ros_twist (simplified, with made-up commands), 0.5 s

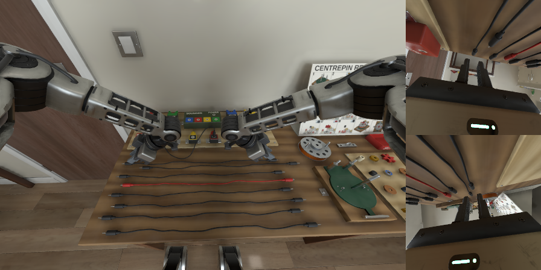R 412 -246 52, 1 -77 -64, 100 2 0, 18. L 399 255 49, -4 77 -64, -100 -5 0, 18. Base. Head 0 47. Camera 120 0 465, 68 0 -73, 0 -100 0

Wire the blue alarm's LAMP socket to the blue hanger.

right_twist: {linear: {x: 0.003, y: -0.032, z: -0.046}, angular: {x: 0.00, y: 0.03, z: 0.02}}
right_gripper: {position: 0.018}
left_twist: {linear: {x: -0.002, y: 0.031, z: -0.045}, angular: {x: 0.00, y: 0.00, z: -0.04}}
left_gripper: {position: 0.018}
cmd_vel: {linear: {x: 0.000, y: 0.000}, angular: {z: 0.000}}
head: {pan: 0.00, tilt: 0.00}
